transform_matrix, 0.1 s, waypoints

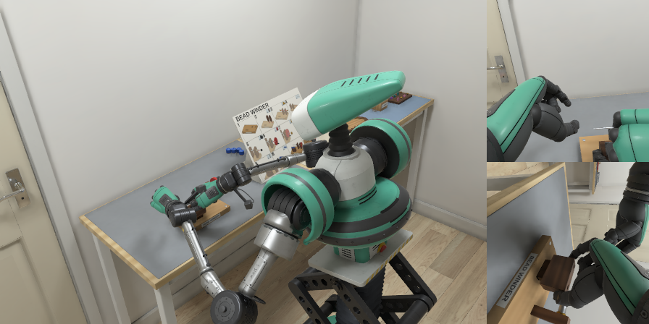R 535 189 877, 75 0 -67, 1 100 1, 39, tips 15 11 125, 15 85 125, 6 45 63, -10 43 56, -22 42 51. L 568 271 941, 58 -49 -65, -81 -25 -54, 16, tips 15 -25 124, 15 -69 126, 6 -43 74, -10 -40 66, -21 -39 59. Base. Camera -530 909 1773, 65 -58 -50, -69 -72 -6
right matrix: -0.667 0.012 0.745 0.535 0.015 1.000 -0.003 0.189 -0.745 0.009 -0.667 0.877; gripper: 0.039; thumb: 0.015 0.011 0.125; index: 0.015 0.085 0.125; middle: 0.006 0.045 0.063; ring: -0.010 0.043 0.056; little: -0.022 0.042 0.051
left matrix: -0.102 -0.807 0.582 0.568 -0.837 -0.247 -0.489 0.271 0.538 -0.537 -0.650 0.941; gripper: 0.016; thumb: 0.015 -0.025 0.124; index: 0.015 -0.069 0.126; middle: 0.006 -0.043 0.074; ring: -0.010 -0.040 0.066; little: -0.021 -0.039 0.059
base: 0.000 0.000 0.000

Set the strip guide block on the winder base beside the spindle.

right matrix: -0.667 0.009 0.745 0.535 0.016 1.000 0.002 0.189 -0.745 0.013 -0.667 0.876; gripper: 0.024; thumb: 0.016 0.024 0.123; index: 0.016 0.072 0.125; ring: -0.011 0.042 0.056; little: -0.021 0.041 0.051
left matrix: -0.102 -0.811 0.577 0.568 -0.839 -0.242 -0.488 0.271 0.535 -0.533 -0.656 0.941; thumb: 0.016 -0.025 0.124; index: 0.016 -0.068 0.126; middle: 0.006 -0.044 0.075; ring: -0.010 -0.041 0.065
